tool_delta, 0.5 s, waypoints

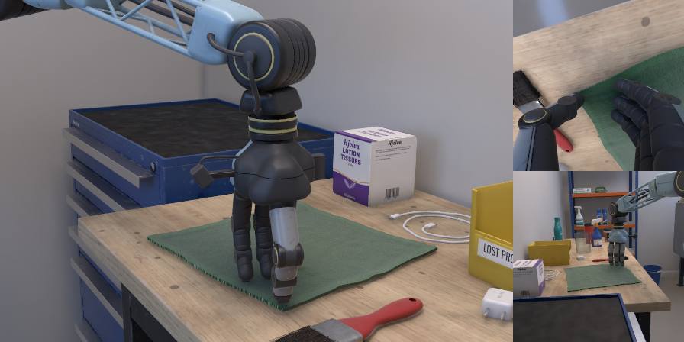R 25 344 810, 2 100 0, -22 0 97, 47, tips 0 -36 175, 30 34 178, 0 34 178, -30 34 178. Camera 1279, 0 25 97, 100 0 0

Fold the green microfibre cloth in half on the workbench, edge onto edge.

R500500510500500500501t500499500i500501500m500501500r500501500
